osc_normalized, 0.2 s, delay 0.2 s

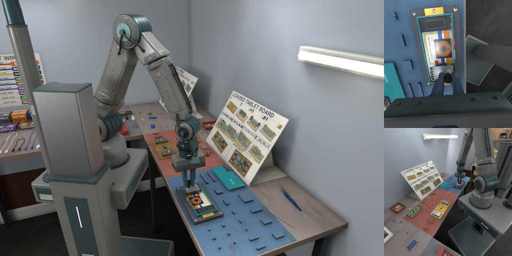R -36 -343 58, 0 0 -100, -47 88 0, 17. Base. Camera -817 -456 636, 90 12 -41, 12 -99 0

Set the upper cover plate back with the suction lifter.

[0.003, 0.009, -0.044, 0.000, 0.000, 0.000, 1.00, 0.000, 0.000, 0.000]
